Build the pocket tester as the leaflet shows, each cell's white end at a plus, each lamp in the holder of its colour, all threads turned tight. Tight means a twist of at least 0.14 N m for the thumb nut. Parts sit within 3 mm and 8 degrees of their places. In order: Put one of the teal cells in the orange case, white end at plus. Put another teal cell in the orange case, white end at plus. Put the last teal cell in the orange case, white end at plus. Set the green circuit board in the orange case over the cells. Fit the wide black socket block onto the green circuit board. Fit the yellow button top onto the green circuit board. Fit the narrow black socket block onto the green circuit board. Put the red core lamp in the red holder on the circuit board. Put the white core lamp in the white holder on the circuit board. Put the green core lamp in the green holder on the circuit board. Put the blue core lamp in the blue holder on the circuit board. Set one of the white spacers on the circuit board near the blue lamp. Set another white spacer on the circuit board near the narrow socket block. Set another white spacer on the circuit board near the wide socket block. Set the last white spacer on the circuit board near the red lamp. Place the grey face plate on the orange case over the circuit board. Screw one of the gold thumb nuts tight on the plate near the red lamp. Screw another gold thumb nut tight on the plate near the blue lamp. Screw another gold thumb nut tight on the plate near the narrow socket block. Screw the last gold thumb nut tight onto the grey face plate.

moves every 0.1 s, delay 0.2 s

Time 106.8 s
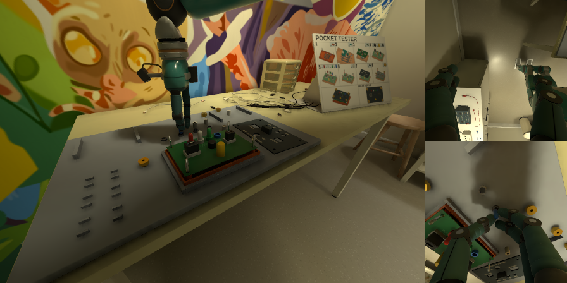C531 R479537342501600499499501600000t500491645i512511648m488505645e550460339 L357453218500600499586500551126t500575645i512426647m488426647e393416156 E469531

R526471486502513502500
R536476480502519501500
R540487477502521501500
R538500478502520502500e538491491
R527510485501514502500e526496493
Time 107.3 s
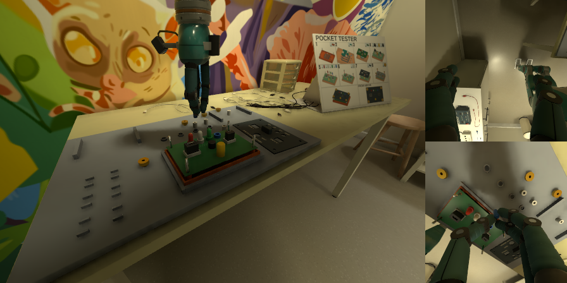C531 R492523335499600503523497597000t500491645i512511648m488505645e563452337 L357453218501600499586500551126t500575645i512426647m488426647e393416156 E469531

R515513491500508501500
R506511496500504500500
R502510498
R500505500
hold
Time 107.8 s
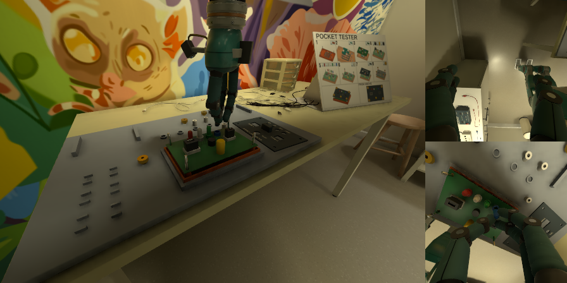C531 R505529327498600505541496591000t500491645i512511648m488505645e577452333 L360454215500600499585500552126t500575645i512426647m488426647e397418154 E469531

hold
R500501500502500499500
R500502500504500499500
R500503500504500499500
R500505499503500499500
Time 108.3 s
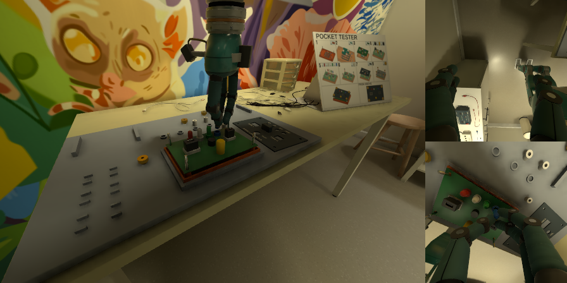C531 R505530327499600508540493591000t500491645i512511648m488505645e576452333 L360454215500600499585500552126t500575645i512426647m488426647e397418154 E469531

R500505500
R500504500
R500503500
R500503500
R500503500
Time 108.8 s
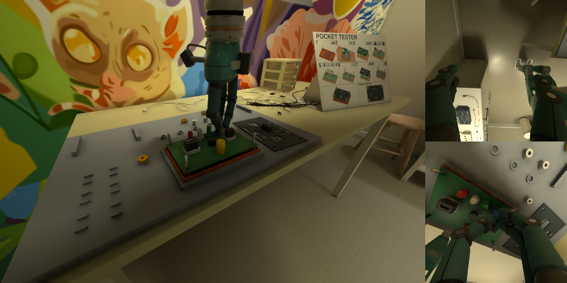C531 R505532327500599511540490591000t500491645i512511648m488505645e575454333 L360454215500600499585500552126t500575645i512426647m488426647e397418154 E469531

R500503500
hold
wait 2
R500501500
R500502500
R500503500
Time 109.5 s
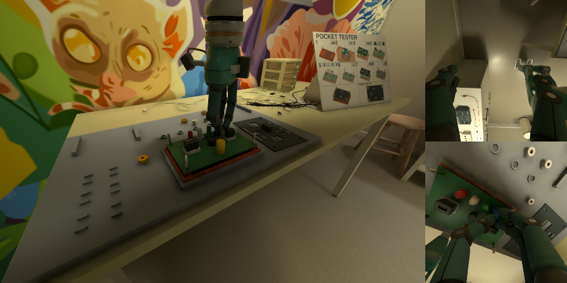C531 R505534327500599511540490591000t500491645i512511648m488505645e575454334 L360454215500600499585500552126t500575645i512426647m488426647e397418154 E469531

Rt500503499i500494497
Rt500501500i500498499
Rt500499500i500501500m500501500
Rt500498500i500502500m500503500
Rt500496500i500503500m500504500
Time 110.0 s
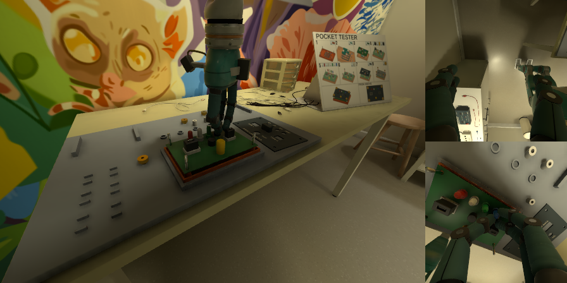C531 R505534327500599511540490591000t500491646i512511647m488505645e575455334 L360454215500600499585500552126t500575645i512426647m488426647e397418154 E469531

Rt500495500i500504500m500505500
Rm500506501
Ri500501499m500505501
Rm500504501
hold
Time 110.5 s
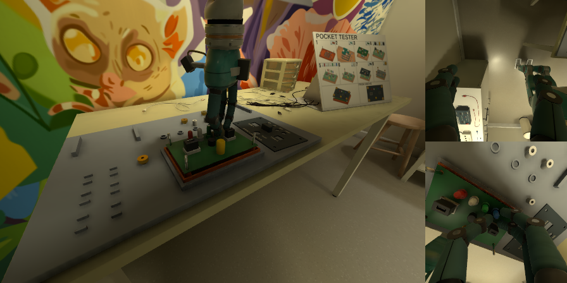C531 R505534327500599511540490591011t500485646i512515648m488511645e575455334 L360454215500600499585500552126t500575645i512426647m488426647e397418154 E469531

Rm500502501
R500496500
R500492501
R501485503500502501500
R502480507499505501500t500496500i500503500m500503500
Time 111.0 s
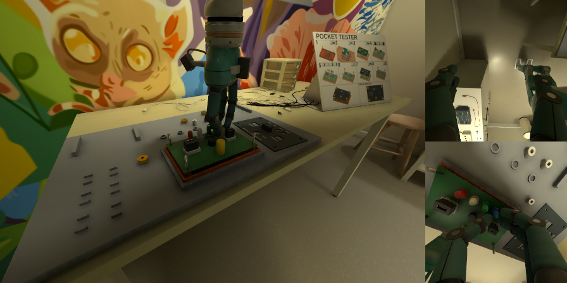C531 R505533327500599511540490591012t500485646i512515647m488514647e575454334 L360454215500600499585500552126t500575645i512426647m488426647e397418154 E469531

R504484518497511501500
R507494528495518500500t500497500i500502500
R508508534494522500500
R509520535494523500500e501506500
R507524526495517500500
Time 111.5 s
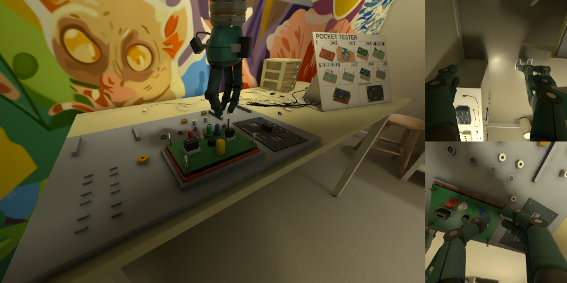C531 R508528338501600504562496578019t500481646i512517647m488517647e579452332 L360454215500600499585500552126t500575645i512426647m488426647e397418155 E469531

R504521514498509500500
R502517505499504500500
R500509502
R500504501
hold
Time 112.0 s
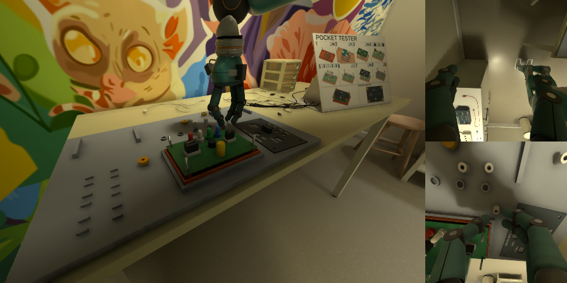C531 R507537347501600499576500565019t500481646i512517647m488517647e576454334 L357453218501600499586500551126t500575645i512426647m488426647e393416157 E469531

hold
R499502500501500500500
R499504500
R499506499
R500507499
R500507500
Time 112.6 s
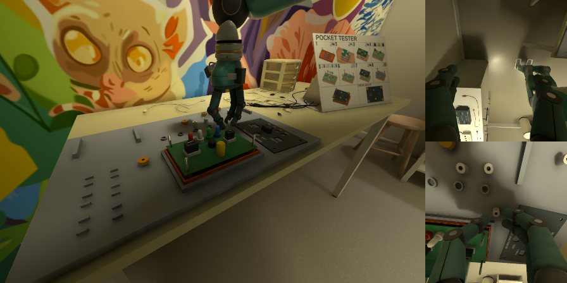C531 R507539348501600500576499565019t500481646i512517647m488517647e575456334 L357453218500600499586500551126t500575645i512426647m488426647e393416157 E469531

R500505500
R500504500
Rt500505500i500496500m500496500
Rt500506500i500495500m500495500
Ri500495500m500495500
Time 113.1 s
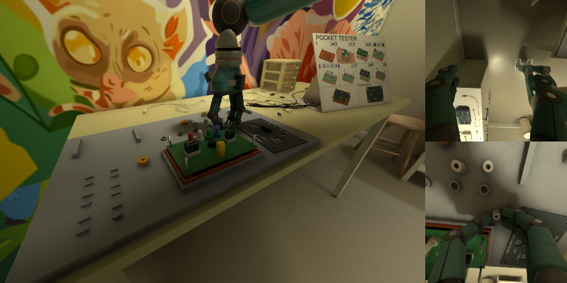C531 R507541347501600500576499566019t500481646i512517647m488517647e575457335 L357453218500600499586500551126t500575645i512426647m488426647e393416157 E469531

Rt500506500i500495500m500495500
Rt500506500i500495500m500495500
Rt500506500i500494500m500495500
Rt500501499i500499499m500494500
Rt500504498i500496498m500499499
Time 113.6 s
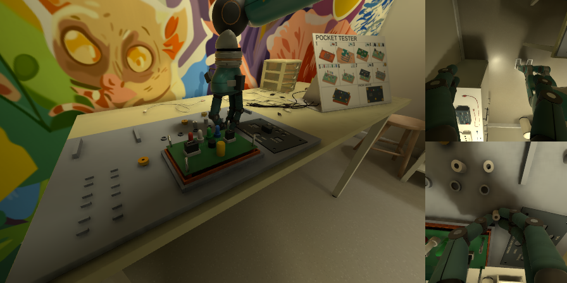C531 R507541347501600500576500566006t500488646i512512647m488510647e575457335 L357453218500600499586500551126t500575645i512426647m488426647e393416157 E469531

Rt500507496i500494497m500498498
Rt500507497
hold
R500499500
R500496500
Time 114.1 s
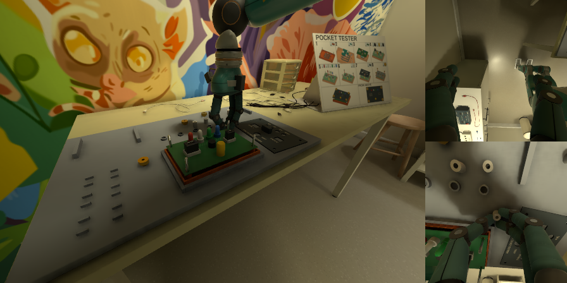C531 R507541347501600500576499565002t500489645i512512647m488506645e575457334 L357453218500600499586500551126t500575645i512426647m488426647e393416157 E469531

R499492500
R499487499
R501478496501497501500
R502469492502493501500
R503469484503486500500
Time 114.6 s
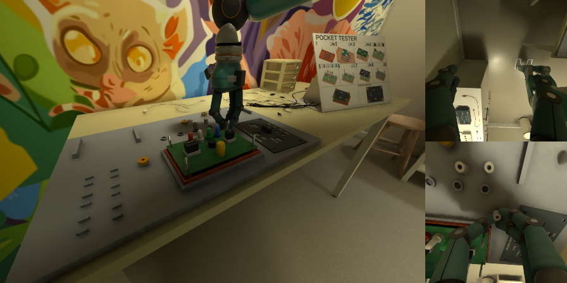C531 R507537347501600500575499566002t500490645i512512647m488505645e577454334 L357453218501600499586500551126t500575645i512426647m488426647e393416157 E469531

R504475478504481499500
R504488479503482499500
R502498484502486500500
R501505491501491500500
R501506496e500497500
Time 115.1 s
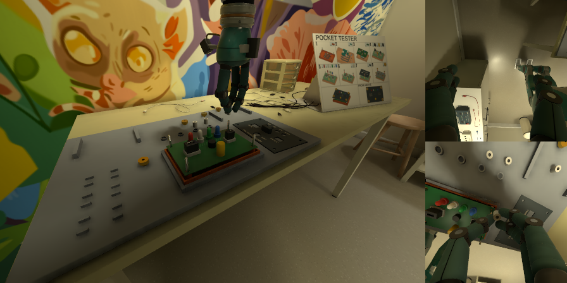C531 R508525339500600506556495583002t500490645i512512647m488505645e581449332 L357453218500600499586500551126t500575645i512426647m488426647e393416157 E469531

R500504498500499500500e500497500
hold
hold
hold
hold
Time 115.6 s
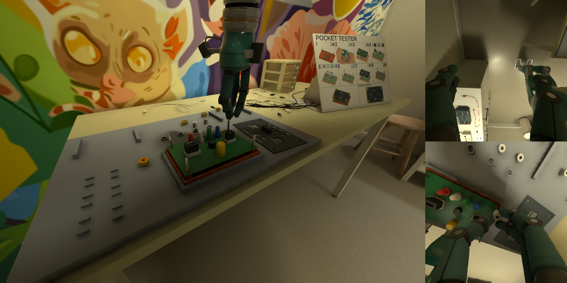C531 R509527336499600507549494587002t500490645i512512647m488505645e581449331 L357453218500600499586500551126t500575645i512426647m488426647e393416156 E469531

R500502500500500499500
R500504500500500498500t500504499
R500505500
R500504500
R500504500
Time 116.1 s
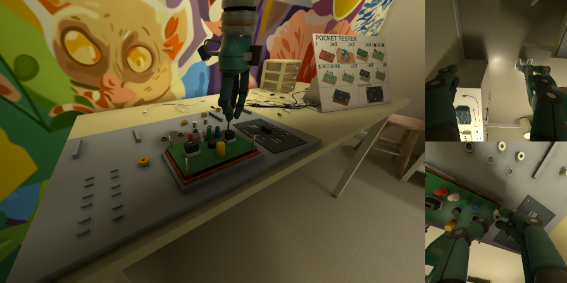C531 R509528336501600507549494587002t500490646i512512647m488505645e580449332 L357453218500600499586500551126t500575645i512426647m488426647e393416156 E469531

R500504500
R500504500
R500503500501500500500
R500502500i500492497
hold
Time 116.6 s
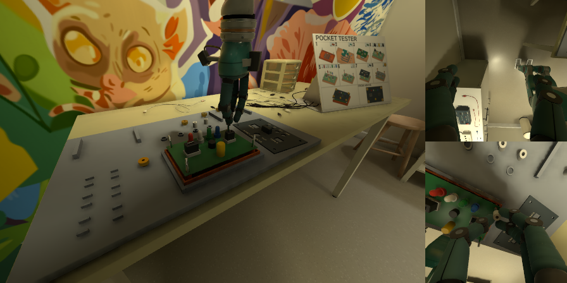C531 R509530336501600507549493587002t500490646i512512647m488505645e580450332 L357453218500600499586500551126t500575645i512426647m488426647e393416156 E469531

hold
hold
R500502500
R500505500
R500507500
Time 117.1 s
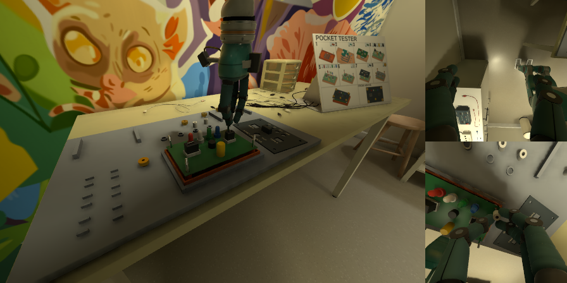C531 R509531336501600508549493587002t500489646i512512647m488505645e580451332 L357453218500600499586500551126t500575645i512426647m488426647e393416156 E469531

R500508500
R500508500
R500507500
R500506500
R500504500t500503499i500495498
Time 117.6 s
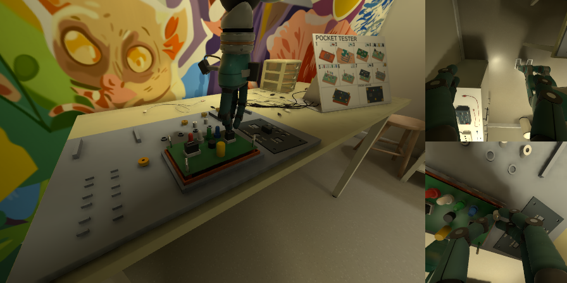C531 R509535336501600508549493587002t500489646i512512647m488505645e579453333 L357453218500600499586500551126t500575645i512426647m488426647e393416156 E469531

R500502501t500501500i500498499
Rt500499500i500501500m500501500
Rt500497500i500502500m500503500
Rt500496500i500503500m500504500
R500502500t500494500i500504499m500505500
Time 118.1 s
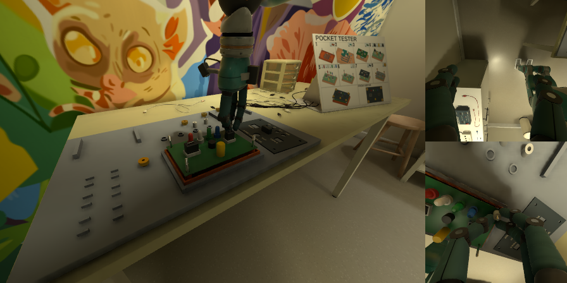C531 R509536336501600507549493587004t500489645i512514647m488506645e579453333 L357453218500600499586500551126t500575645i512426647m488426647e393416157 E469531

Rt500492501i500504500m500507501
Rt500491501i500501499m500507501
Rm500505501
Rt500493502m500503501
R500501500t500494502
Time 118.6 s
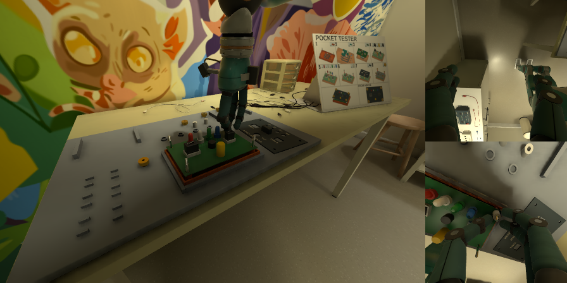C531 R509536336501600508549493587014t500484644i512517647m488514646e579453333 L357453218500600499586500551126t500575645i512426647m488426647e393416156 E469531

R500497500t500494502
R499492500
R497484504499501500500t500499500
R494478510499503500500t500502499i500501500m500502500
R486480522498507500500t500503499
R479488534497511500500
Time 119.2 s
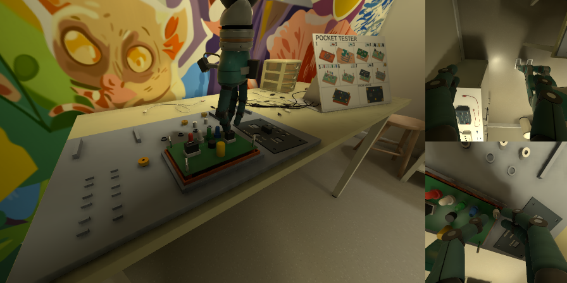C531 R508531337501600507550494586021t500478646i512516646m488516646e579451333 L357453218500600499586500551126t500575645i512426647m488426647e393416156 E469531

R475503541496513501500e470507510
R475517541496513501500t500501500e467512510
R481522531497510500500
R489521518499506500500
R495517508
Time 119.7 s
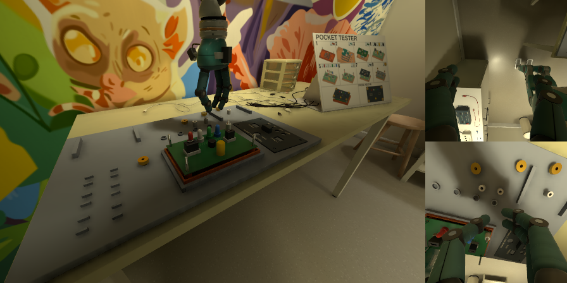C531 R497529355501600500566499575020t500481645i512517646m488518646e567453337 L357453218501600499586500551126t500575645i512426647m488426647e393416157 E469531

R498511503
R500505501
hold
hold
hold
